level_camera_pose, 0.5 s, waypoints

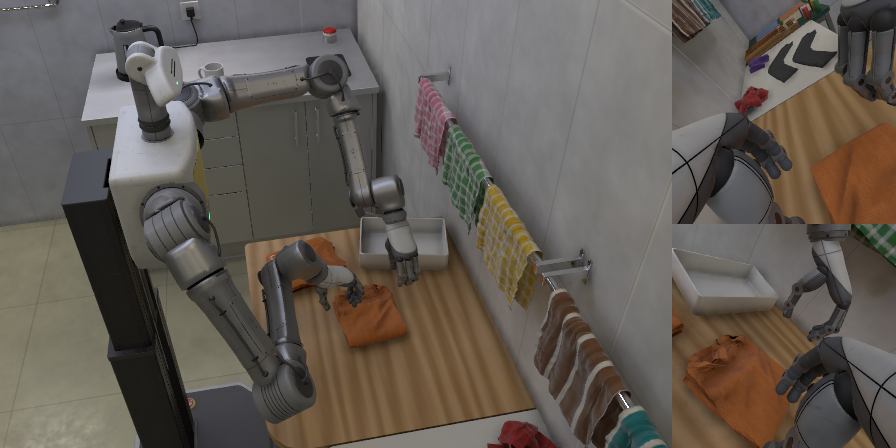R -30 1247 1206, 0 100 0, 91 0 42, 50, tips 13 17 134, 25 83 135, 7 83 135, -11 84 132. L 133 1246 1304, 0 100 0, -36 0 93, 50, tips 13 -18 134, 25 -84 135, 6 -84 135, -12 -85 132. Base. Camera 1400, -2 63 77, 100 3 0
R493812552500600500591500542050t500500500i500500500m500500500r500500500 L533812576500600500464500593050t500500500i500500500m500500500r500500500 B500500500

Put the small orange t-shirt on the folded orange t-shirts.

R495818537500600500599499484050r500500499 L536818564500600501487499599050m501501500
